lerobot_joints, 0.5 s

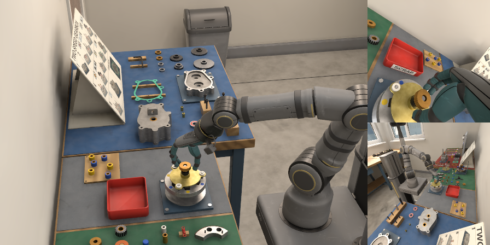R joints 46 -27 32 128 2 41 20, 393 -64 113, -1 1 -100, 83 -56 -1, 38, tips 13 14 104, 20 64 105, 6 65 105. Torso joints 442. Base. Camera 547 993 979, -12 -82 -56, -99 15 -1
{"j1.pos": 45.8, "j2.pos": -27.4, "j3.pos": 32.4, "j4.pos": 128.2, "j5.pos": 2.4, "j6.pos": 41.1, "j7.pos": 20.4, "grip.pos": 48, "thumb_x.pos": 12.7, "thumb_y.pos": 13.6, "thumb_z.pos": 104.3, "index_x.pos": 19.7, "index_y.pos": 64.3, "index_z.pos": 105.0, "middle_x.pos": 5.6, "middle_y.pos": 64.9, "middle_z.pos": 105.5, "t1.pos": 441.7, "forward.pos": 0.0, "left.pos": 0.0, "turn_left.pos": 0.0}

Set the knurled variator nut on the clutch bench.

{"j1.pos": 101.4, "j2.pos": -37.3, "j3.pos": 84.3, "j4.pos": 103.2, "j5.pos": 0.2, "j6.pos": 81.5, "j7.pos": 90.9, "grip.pos": 48, "thumb_x.pos": 12.8, "thumb_y.pos": 13.8, "thumb_z.pos": 104.3, "index_x.pos": 19.8, "index_y.pos": 64.8, "index_z.pos": 105.0, "middle_x.pos": 5.6, "middle_y.pos": 65.0, "middle_z.pos": 105.4, "t1.pos": 441.1, "forward.pos": -0.1, "left.pos": 0.1, "turn_left.pos": 0.0}
